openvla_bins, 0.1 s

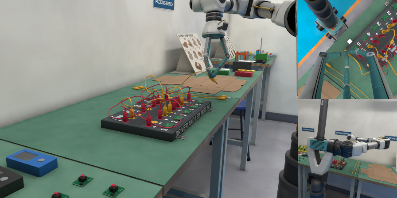R 243 -91 1069, -2 100 3, -97 -2 22, 2, tips 0 -4 197, 9 2 199, -9 3 198. Base. Camera 1102, 1 -97 -25

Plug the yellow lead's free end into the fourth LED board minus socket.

118 129 126 131 121 141 0 128 128 128 128 128 128 128 128 128 128 128 128
